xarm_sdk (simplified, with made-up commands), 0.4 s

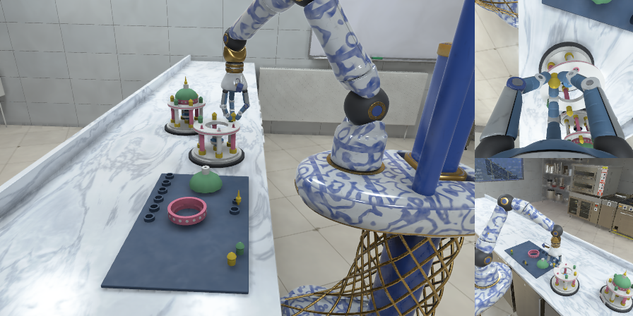R 420 -228 183, 0 1 -100, 96 -30 0, 13, tips 0 -14 147, 13 8 147, -12 7 147. Base. Camera 389 849 509, 1 -91 -41, -100 -2 2
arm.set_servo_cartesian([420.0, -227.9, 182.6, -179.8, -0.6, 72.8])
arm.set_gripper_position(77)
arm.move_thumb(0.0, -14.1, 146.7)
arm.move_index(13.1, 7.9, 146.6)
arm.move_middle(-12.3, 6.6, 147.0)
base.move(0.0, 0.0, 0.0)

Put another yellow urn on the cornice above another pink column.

arm.set_servo_cartesian([419.4, -269.4, 166.6, -180.0, -0.2, 72.8])
arm.set_gripper_position(1)
arm.move_thumb(0.0, -9.6, 144.5)
arm.move_index(7.6, 4.7, 143.9)
arm.move_middle(-6.1, 2.8, 144.1)
